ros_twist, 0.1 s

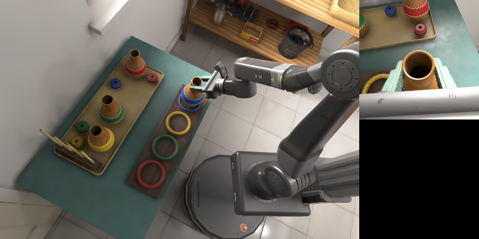R 359 -379 188, 66 -38 -64, -50 -87 0, 46. Base. Camera 524 130 991, -11 -39 -91, -99 -1 13

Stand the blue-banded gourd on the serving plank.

twist: {linear: {x: 0.002, y: 0.002, z: -0.009}, angular: {x: 0.00, y: 0.00, z: 0.00}}
gripper: {position: 0.036}
cmd_vel: {linear: {x: 0.000, y: 0.000}, angular: {z: 0.00}}
